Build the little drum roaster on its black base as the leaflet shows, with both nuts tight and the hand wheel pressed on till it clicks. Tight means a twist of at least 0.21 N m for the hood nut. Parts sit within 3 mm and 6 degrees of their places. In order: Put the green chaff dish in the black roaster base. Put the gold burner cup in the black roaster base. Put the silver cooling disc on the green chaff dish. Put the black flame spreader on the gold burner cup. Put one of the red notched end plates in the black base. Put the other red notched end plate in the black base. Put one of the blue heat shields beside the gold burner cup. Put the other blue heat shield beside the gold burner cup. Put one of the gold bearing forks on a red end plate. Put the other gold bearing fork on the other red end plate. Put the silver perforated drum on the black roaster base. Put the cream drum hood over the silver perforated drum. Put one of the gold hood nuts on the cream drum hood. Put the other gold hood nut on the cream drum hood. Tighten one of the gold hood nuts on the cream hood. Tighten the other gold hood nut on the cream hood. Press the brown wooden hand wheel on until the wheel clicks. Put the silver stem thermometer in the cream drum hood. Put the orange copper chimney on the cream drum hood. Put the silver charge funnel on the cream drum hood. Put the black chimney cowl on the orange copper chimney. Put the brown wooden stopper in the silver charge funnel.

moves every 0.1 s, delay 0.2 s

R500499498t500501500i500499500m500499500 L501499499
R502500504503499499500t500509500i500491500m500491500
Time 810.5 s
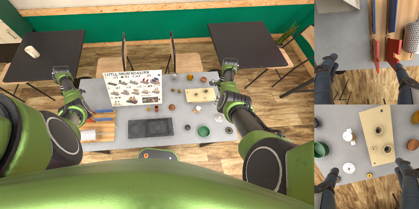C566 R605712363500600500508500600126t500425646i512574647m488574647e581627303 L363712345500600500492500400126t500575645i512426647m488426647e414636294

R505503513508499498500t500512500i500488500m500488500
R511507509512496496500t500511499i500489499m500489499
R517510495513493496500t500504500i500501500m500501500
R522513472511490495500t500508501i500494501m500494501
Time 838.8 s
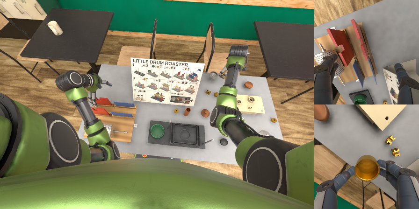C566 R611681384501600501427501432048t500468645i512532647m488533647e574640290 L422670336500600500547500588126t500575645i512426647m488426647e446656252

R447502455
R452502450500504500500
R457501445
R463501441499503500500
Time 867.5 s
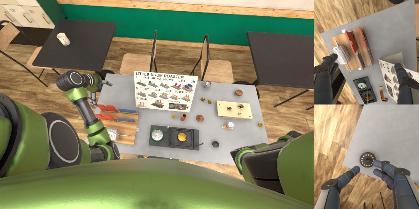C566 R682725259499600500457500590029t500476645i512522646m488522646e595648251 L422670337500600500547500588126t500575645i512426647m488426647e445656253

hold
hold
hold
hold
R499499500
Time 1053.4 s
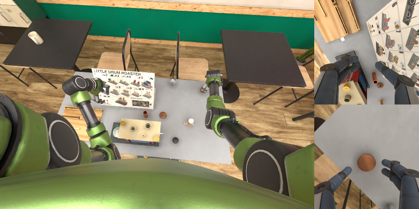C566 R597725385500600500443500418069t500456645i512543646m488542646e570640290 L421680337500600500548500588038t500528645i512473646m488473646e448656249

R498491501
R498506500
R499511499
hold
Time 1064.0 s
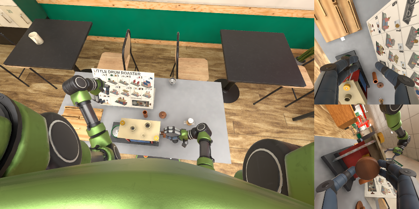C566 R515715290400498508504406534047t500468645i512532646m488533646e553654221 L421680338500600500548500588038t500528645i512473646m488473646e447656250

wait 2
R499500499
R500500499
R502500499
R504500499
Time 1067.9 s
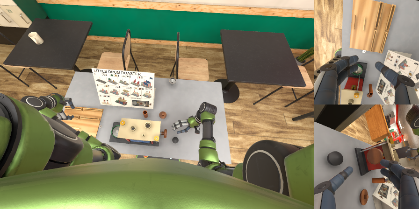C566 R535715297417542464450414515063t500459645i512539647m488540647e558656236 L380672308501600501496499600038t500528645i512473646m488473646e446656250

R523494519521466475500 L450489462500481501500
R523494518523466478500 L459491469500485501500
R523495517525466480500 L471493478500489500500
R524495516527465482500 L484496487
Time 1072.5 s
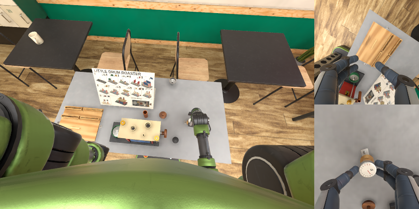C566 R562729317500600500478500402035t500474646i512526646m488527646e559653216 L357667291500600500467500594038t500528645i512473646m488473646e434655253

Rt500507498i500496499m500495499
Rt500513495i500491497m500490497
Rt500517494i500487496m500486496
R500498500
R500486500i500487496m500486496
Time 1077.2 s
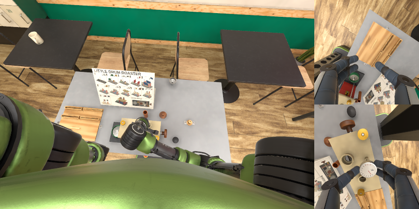C566 R482683285497600497475497403031t500477645i512525646m488526647e556656241 L357667291500600500467500594038t500528645i512473646m488473646e434655253

R501507499
R501507499
R501507499
R501507500
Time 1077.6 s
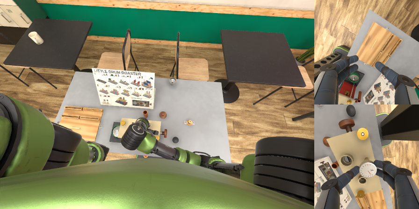C566 R482685285497600497475497403031t500477645i512524646m488525646e556656241 L357667291500600500467500594038t500528645i512473646m488473646e434655253

R501507500
R501507500
R501507499
R501507499
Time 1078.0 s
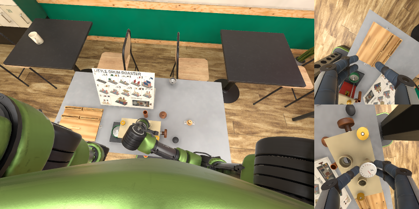C566 R482687285497600497475497403031t500477645i512524646m488525646e557656240 L357667291500600500467500594038t500528645i512473646m488473646e434655253

R501507499
R501507499
R501507499
R501507499
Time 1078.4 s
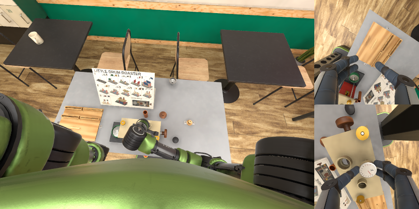C566 R482690285497600497475497403031t500477645i512524646m488525646e558656240 L357667291500600500467500594038t500528645i512473646m488473646e434655253

R501507500
R501506500
R501504500
R501503499
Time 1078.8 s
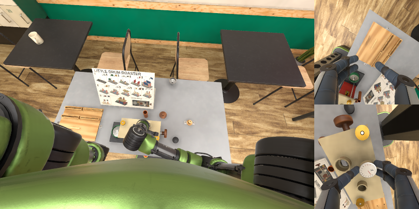C566 R482692285497600497475497403031t500477645i512524646m488525646e558656240 L357667291500600500467500594038t500528645i512473646m488473646e434655253

hold
hold
hold
hold
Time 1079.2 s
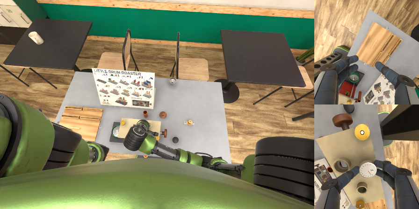C566 R482694285497600497475497403031t500477645i512524646m488525646e559656240 L357667291500600500467500594038t500528645i512473646m488473646e434655253

R501500499t500507498i500494498m500493498
Rt500501500i500499500m500499500
Rt500499500i500502500m500501500
Rt500498500i500503500m500503500
Rt500497500i500504500m500504500
Rt500493500i500506500m500506500
Rt500493500i500504500m500503500
hold
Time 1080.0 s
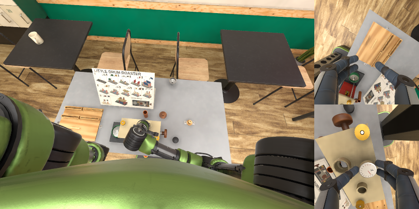C566 R482694285497600497475497403038t500473645i512528646m488529646e559656240 L357667291500600500467500594038t500528645i512473646m488473646e434655253

hold
hold
R501493500
R501481500
R500472510500497500500
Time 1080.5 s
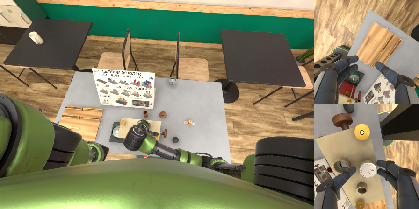C566 R482694285497600497475497403047t500467645i512531646m488532646e559656240 L357667291500600500467500594038t500528645i512473646m488473646e434655253

R499471527501491500500
R499478544501485499500
R498487556501481499500
R498495562502479499500
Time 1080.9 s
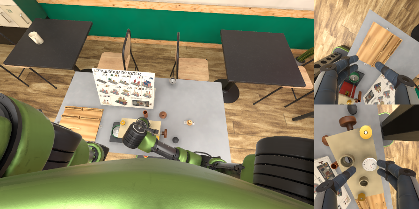C566 R482687288497600497478497402047t500467645i512531646m488532646e556656241 L357667291500600500467500594038t500528645i512473646m488473646e434655253

R498499564502479499500
R499501564503479500500
R499502562503479500500
R499502555502481500500
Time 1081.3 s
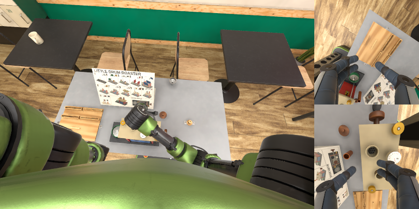C566 R481684307499600497501497400047t500467645i512531646m488532646e550655246 L357668291500600500467500594038t500528645i512473646m488473646e434655253

R499501543502485500500
R500500528502490500500
R500500514
R501499505
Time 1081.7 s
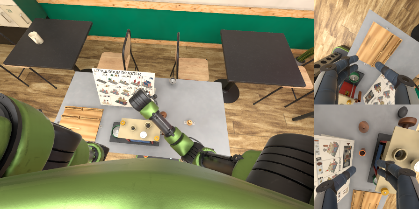C566 R480685326500600499522499402047t500467645i512531646m488532646e545654253 L357667291500600500467500594038t500528645i512473646m488473646e434655253

hold
hold
hold
R501500499
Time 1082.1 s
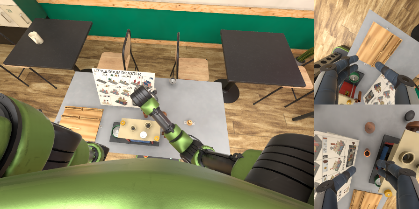C566 R480685330500600500527500404047t500467645i512531646m488532646e544654255 L357667291500600500467500594038t500528645i512473646m488473646e434655253

R501505499e500505500 L501504499e499505500
R501513499e500513500 L501512499e499513500
R501522498e500521500 L501522499e501521500
R501529499e501526499 L501529499e502526499
R501532499e501527499 L501531499e502528499
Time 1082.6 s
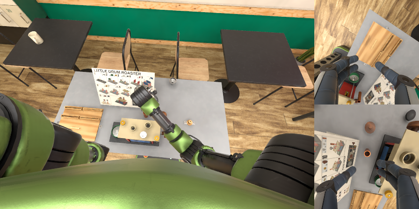C566 R480685330500600500527500404047t500467645i512531646m488532646e544654255 L357668291500600500467500594038t500528645i512473646m488473646e434655253

R501530499e500528500 L501529499e501528500
R501523499e499527501 L501522499e498527501
Re499520502 L501513498e496520501
hold
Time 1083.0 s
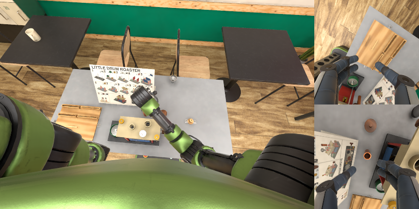C566 R480687330500600500527500404047t500467645i512531646m488532646e544654254 L357669291500600500467500594038t500528645i512473646m488473646e435655252

hold
L501500499
hold
hold
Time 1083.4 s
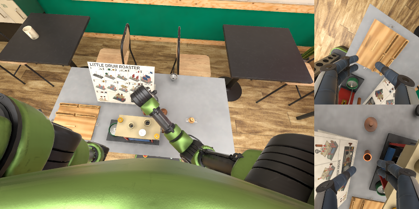C566 R480685330500600500527500404047t500467645i512531646m488532646e544654255 L357667291500600500467500594038t500528645i512473646m488473646e434655253

R501509498t500502500i500499500m500499500
R500519498t500506499i500496500m500496500
R501531498t500502500i500499500m500499500
R501536498500500501500t500499500i500501500
R501533499
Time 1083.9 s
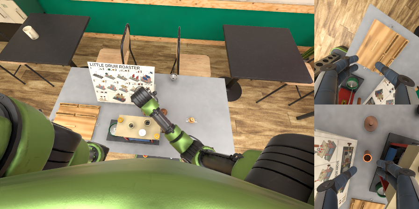C566 R480688330500600500526500404042t500470645i512530646m488530646e544654254 L357667291500600500467500594038t500528645i512473646m488473646e434655253

R501525499m500501500
R501515499
hold
hold
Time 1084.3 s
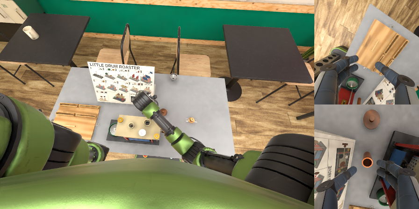C566 R480699330500600500527500404045t500468645i512531646m488530646e546654253 L357667291500600500467500594038t500528645i512473646m488473646e434655253

hold
hold
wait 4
R501506499
R501514499
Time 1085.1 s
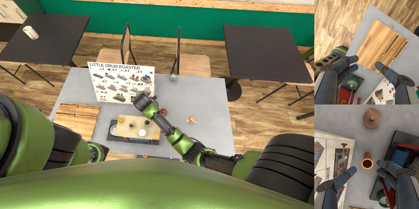C566 R480700330499600500526500404045t500468645i512531646m488531646e546654252 L357667291500600500467500594038t500528645i512473646m488473646e434655253

R501521499499499499500
R501523499
R500520499
R501515498
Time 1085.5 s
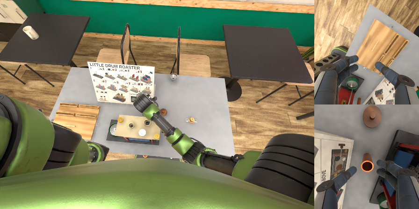C566 R480704330500600500527500404045t500468645i512531646m488531646e546654252 L357667291500600500467500594038t500528645i512473646m488473646e434655253

R501509498
hold
hold
hold
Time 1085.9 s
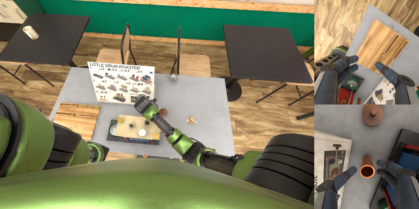C566 R480709329501600499527499404045t500468645i512531646m488531646e546654252 L357667291500600500467500594038t500528645i512473646m488473646e434655253

hold
Rt500504500i500496500m500495500
hold
Rt500504500i500496500
Rt500504500i500496500m500496500
Rt500504500i500496500m500496500
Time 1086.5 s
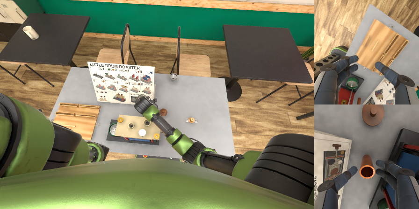C566 R480710329500600499527499404040t500471645i512529646m488527646e546654252 L357667291500600500467500594038t500528645i512473646m488473646e434655253

Rt500504500i500496500m500496500
Rt500504500i500496500m500496500
Rt500504500i500496500m500496500
Rt500504500i500496500m500496500
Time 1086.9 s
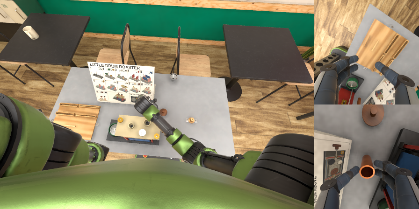C566 R480710329500600499527499404031t500476645i512524646m488523646e546654252 L357667291500600500467500594038t500528645i512473646m488473646e434655253

Rt500499500i500496500m500501500
Rt500501500i500501500m500499500
Rt500507498i500497499m500495499
Rt500513496i500493498m500490497
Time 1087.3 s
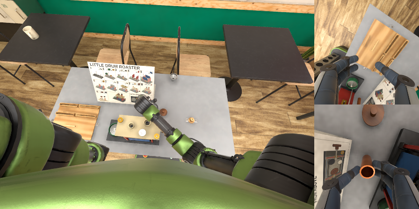C566 R480710329500600499527499404026t500477645i512521646m488521647e546654252 L357667291500600500467500594038t500528645i512473646m488473646e434655253

Rt500511496i500492498m500491497
R501492499t500510497i500491498m500490497
R501480499t500510497
R500463499i500491497
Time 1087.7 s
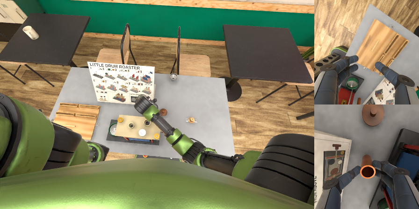C566 R480710329500600499527499404024t500480645i512520646m488520646e546654252 L357667291500600500467500594038t500528645i512473646m488473646e434655253

R501449499t500511496m500489497
R501439497t500513495i500490496m500488496
R502435495t500514495i500489496m500487496
R502434491
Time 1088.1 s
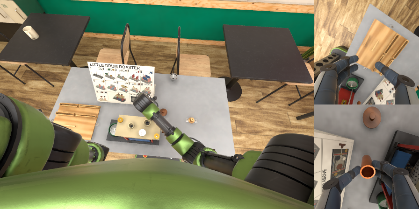C566 R480698329500600500527500404023t500480645i512520646m488520646e545654253 L357667291500600500467500594038t500528645i512473646m488473646e434655253

R504435487t500514495
R505438480
R508442472
R510449462
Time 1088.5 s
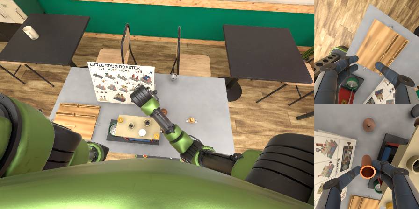C566 R480679327500600500527500404023t500480645i512520646m488520646e544654254 L357667291500600500467500594038t500528645i512473646m488473646e434655253

R512459452
R514471445499501500500
R515482442
R513495450
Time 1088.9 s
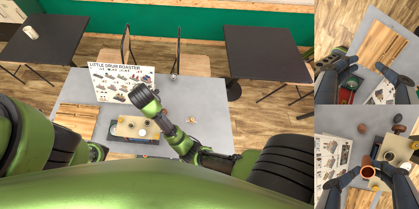C566 R484660314500600500527500404023t500480645i512520646m488520646e544654251 L357667291500600500467500594038t500528645i512473646m488473646e434655253

R509508467
R506513483
R503511493
hold
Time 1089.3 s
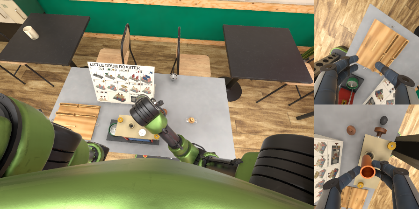C566 R487658301500600500527500404023t500480645i512520646m488520646e549655246 L357667291500600500467500594038t500528645i512473646m488473646e434655253

hold
hold
hold
hold
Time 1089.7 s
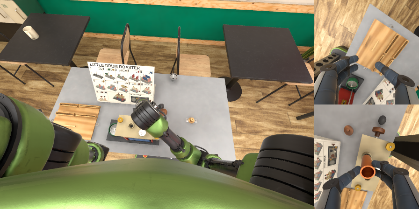C566 R488661299500600499527499404023t500480645i512520646m488520646e551656245 L357667291500600500467500594038t500528645i512473646m488473646e434655253

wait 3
R500500499
R501502500499500500500
R501503500498500500500
R501504500
R501505500
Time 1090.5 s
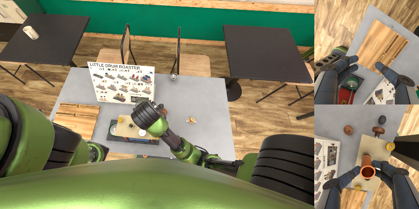C566 R488662299500600498527498404023t500480645i512520646m488520646e551656245 L357667291500600500467500594038t500528645i512473646m488473646e434655253

R501506499
R501506499
R501507499500500500500
R501507499
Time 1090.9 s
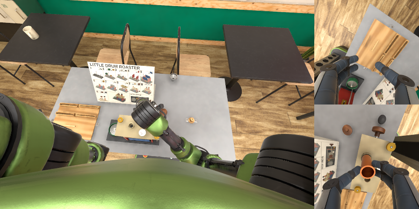C566 R488664299500600497526497404023t500480645i512520646m488520646e552656245 L357667291500600500467500594038t500528645i512473646m488473646e434655253

R501507499
R501506499
R501506499
R501505499
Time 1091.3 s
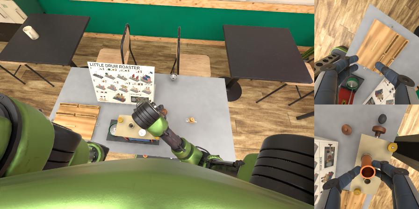C566 R488666300500600497526497404023t500480645i512520646m488520646e553656244 L357667291500600500467500594038t500528645i512473646m488473646e434655253

R501504499
hold
hold
hold
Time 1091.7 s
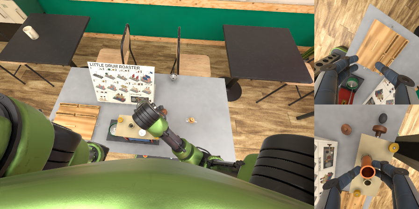C566 R488668300500600497526497404023t500480645i512520646m488520646e554656243 L357667291500600500467500594038t500528645i512473646m488473646e434655253

R501500499
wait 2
Rt500507498i500494498m500493498
Rt500501500i500500501m500499500
Rt500499500i500502500m500502500
Rt500498500i500503500m500503500
Rt500497500i500504500m500504500
Rt500494500i500506500m500506500
Rt500494500
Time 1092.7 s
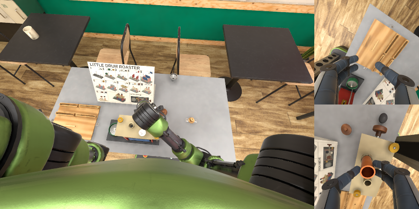C566 R488668300500600497526497404028t500477645i512522646m488523647e554656243 L357667291500600500467500594038t500528645i512473646m488473646e434655253

hold
hold
hold
hold
hold
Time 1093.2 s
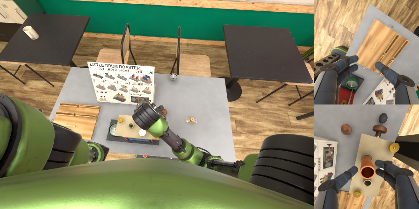C566 R488668300500600497526497404040t500471645i512528646m488528647e554656243 L357667291500600500467500594038t500528645i512473646m488473646e434655253

R502485499t500491500i500509500m500509500
R506473502500501500500t500484500i500516500m500516500
R521475511500505500500
R539488521500510500500
R551503529500514500500t500497500
R556513534501515500500
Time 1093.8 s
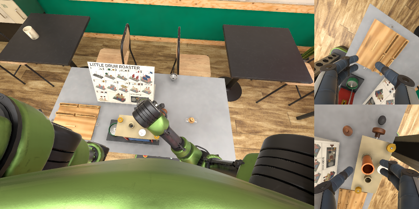C566 R490662301500600497525497403065t500458645i512540647m488541647e552656245 L357667291500600500467500594038t500528645i512473646m488473646e434655253

R556518538501515499500
R554520540501515499500
R550520544501515499500
R548521547501514499500
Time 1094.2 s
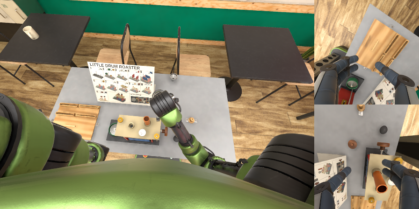C566 R506665312499600497509497400071t500455645i512543646m488544647e556656243 L357667291500600500467500594038t500528645i512473646m488473646e434655253

R544521551502513499500
R541521553502511499500
R537521557502509499500
R532521559501507499500
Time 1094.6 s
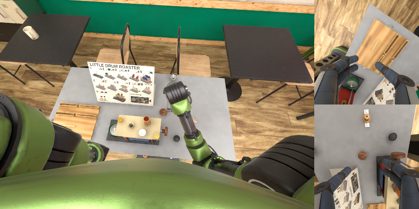C566 R522672327499600497493497400071t500455645i512543646m488544647e557656244 L357667291500600500467500594038t500528645i512473646m488473646e434655253

R527521561501505500500
R522520563502503500500
R517520565
R512520566
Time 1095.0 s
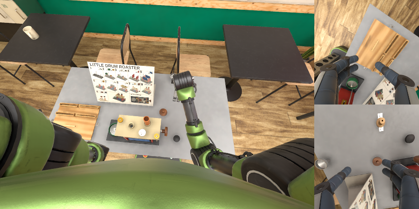C566 R532679347500600497484497401071t500455645i512543646m488544647e554655255 L357667291500600500467500594038t500528645i512473646m488473646e434655253

R507521567502498499500
R502521567502497499500
R498520567502495500500
R494520566502495500500
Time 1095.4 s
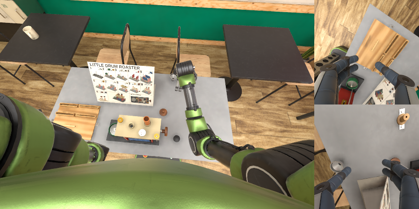C566 R536686368500600498483498401071t500455645i512543646m488544647e552651270 L357667291500600500467500594038t500528645i512473646m488473646e434655253

R491523563502494500500
R490527558502494500500
R491529541
R494528524
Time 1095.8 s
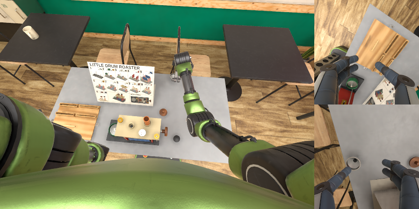C566 R535693390500600499488499401071t500455645i512543646m488544647e549642289 L357667291500600500467500594038t500528645i512473646m488473646e434655252

R497519509
R498510502
hold
R500500499
